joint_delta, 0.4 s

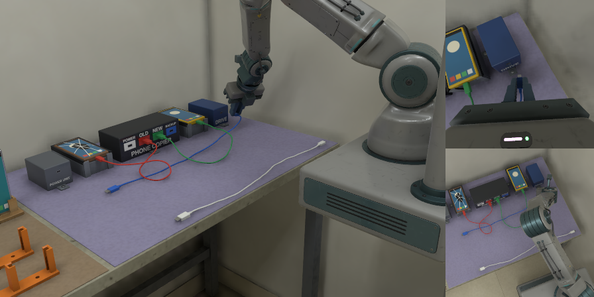R joints -20 52 -38 109 118 20 88, 658 -118 58, 54 -18 -82, -32 -95 -1, 12. Torso joints 544. Camera -340 937 537, 65 -65 -38, -71 -70 -2

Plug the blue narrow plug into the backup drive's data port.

R502543448509583683299488
